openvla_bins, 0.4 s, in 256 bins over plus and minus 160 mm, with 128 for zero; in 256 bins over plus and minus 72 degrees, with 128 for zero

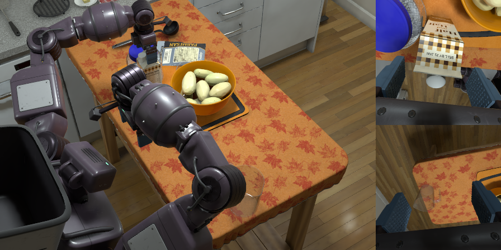R -139 10 1353, 3 67 74, -50 -63 59, 94. L -152 -270 1844, 2 67 74, 43 67 -61, 94. Camera 2329, -3 -67 -74

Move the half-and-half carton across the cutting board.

128 128 128 128 128 128 255 130 149 151 128 128 128 255
